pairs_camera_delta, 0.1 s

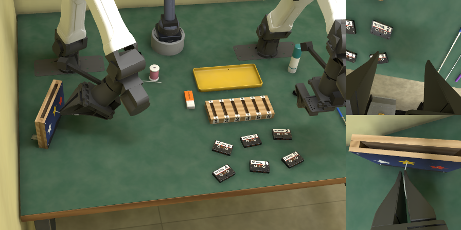R -275 -11 1452, -69 57 46, -14 -72 68, 4. L 357 -34 1465, -9 67 74, 97 -9 20, 75. Camera 1150, 7 -68 -73

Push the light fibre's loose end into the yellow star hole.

R: position x=+0 y=+0 z=+0 grip=+11 | L: position x=+0 y=+0 z=+0
